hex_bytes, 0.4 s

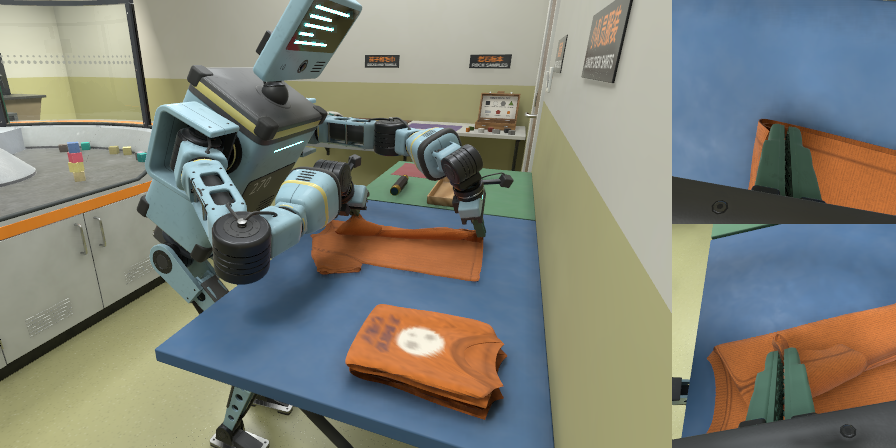R 50 364 1064, 29 64 72, 93 -2 -35, 4. L 372 395 997, 40 88 24, -32 38 -87, 2. Base. Camera 439, 0 35 94, 100 0 0

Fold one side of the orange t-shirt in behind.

A268078848047517FDF248007127EF75881F7C2F33800800800
